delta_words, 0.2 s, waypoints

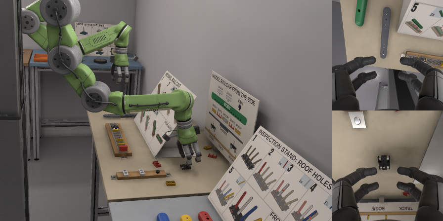R 156 648 1300, 25 97 7, -28 0 96, 39, tips 18 -28 131, 18 27 131, -18 27 130, -18 -27 131. L -185 494 1764, 0 100 0, 40 0 -92, 47, tips 18 32 131, 18 -31 130, -18 -31 130, -18 31 130. Base. Camera 681, 3 33 94, 100 -9 0

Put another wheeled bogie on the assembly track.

R right 0 tipaway 0 open 1i500499500m500500500r500500500 L right 0 open 1t500500499i500500500m500500500r500500500 B500500500
